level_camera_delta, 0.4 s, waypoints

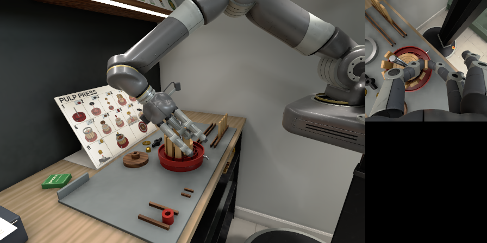R 3 281 630, 62 76 18, 32 -3 -95, 3, tips 0 -15 175, 30 94 176, 0 12 177, -30 95 176. Base. Camera 429, -1 35 94, 100 2 0

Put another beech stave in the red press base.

R500512501500500500497t500513494m500479490r500500500 B500500500
